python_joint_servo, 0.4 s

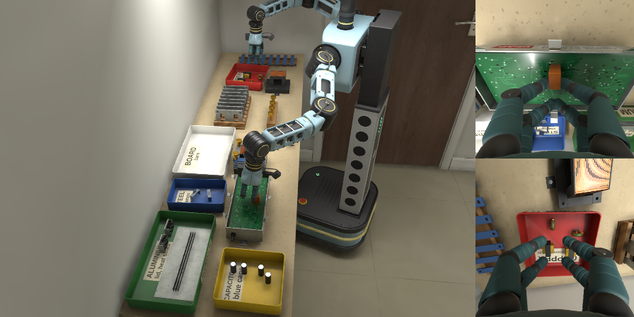R joints 107 23 -105 87 -72 82 138, 497 -59 129, -1 4 -100, -21 98 4, 22, tips 19 -19 131, 19 19 131, -19 18 131, -19 -19 131. L joints 111 119 -93 56 -102 91 47, 114 785 75, 13 5 -99, -34 94 0, 8, tips 19 12 129, 19 -12 130, -19 -4 130, -19 5 130. Torso joints 638. Base. Camera -364 1672 1069, 39 -67 -64, -88 -47 -5
right.servo_j([1.868, 0.406, -1.827, 1.510, -1.265, 1.426, 2.405])
right.gripper.move(0.022)
right.move_thumb(0.019, -0.019, 0.131)
right.move_index(0.019, 0.019, 0.131)
right.move_middle(-0.019, 0.018, 0.131)
right.move_ring(-0.019, -0.019, 0.131)
left.servo_j([1.943, 2.069, -1.629, 0.980, -1.775, 1.590, 0.818])
left.gripper.move(0.008)
left.move_thumb(0.019, 0.012, 0.129)
left.move_index(0.019, -0.012, 0.130)
left.move_middle(-0.019, -0.004, 0.130)
left.move_ring(-0.019, 0.005, 0.130)
torso.move(0.638)
base.move(0.000, 0.000, 0.000)

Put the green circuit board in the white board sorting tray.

right.servo_j([1.866, 0.405, -1.827, 1.509, -1.266, 1.424, 2.405])
right.gripper.move(0.023)
right.move_ring(-0.019, -0.018, 0.131)
left.servo_j([1.877, 1.986, -1.411, 1.000, -1.835, 1.757, 0.886])
left.gripper.move(0.000)
left.move_thumb(0.018, -0.024, 0.100)
left.move_index(0.019, 0.037, 0.076)
left.move_middle(-0.019, 0.043, 0.071)
left.move_ring(-0.019, -0.043, 0.069)
torso.move(0.639)
